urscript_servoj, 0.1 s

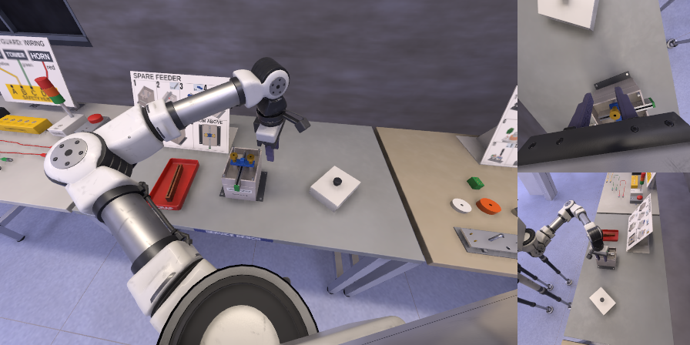R joints -42 100 75 116 77 92 45, 655 -151 190, 7 -11 -99, -85 52 -12, 40. Torso joints 595. Base. Camera 246 -17 583, 64 -14 -75, -22 -98 0
servoj([-0.7306, 1.7396, 1.3040, 2.0295, 1.3448, 1.6079, 0.7867])
rq_move(161)
set_torso([0.595])
set_base([0.000, 0.000, 0.0000])

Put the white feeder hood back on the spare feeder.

servoj([-0.6790, 1.7256, 1.3106, 2.1219, 1.4063, 1.4807, 0.3524])
rq_move(148)
